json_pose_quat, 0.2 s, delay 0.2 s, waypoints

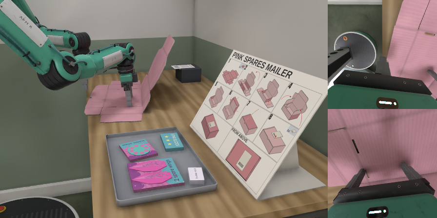R 551 95 16, 9 -2 -100, 18 98 0, 110. L 368 227 46, 1 0 -100, 98 -18 1, 0. Base. Camera 388 -1108 436, 24 90 -36, 97 -25 0
{"right": {"position": [0.551, 0.095, 0.016], "rotation": [0.044, 0.088, 0.995, -0.004], "gripper": 0.110}, "left": {"position": [0.368, 0.227, 0.046], "rotation": [0.004, 0.768, 0.641, 0.004], "gripper": 0.000}, "base": [0.000, 0.000, 0.000]}

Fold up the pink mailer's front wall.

{"right": {"position": [0.549, 0.095, 0.005], "rotation": [0.044, 0.086, 0.995, -0.002]}, "left": {"position": [0.370, 0.228, 0.044], "rotation": [0.003, 0.765, 0.644, 0.002]}, "base": [0.000, -0.001, 0.001]}
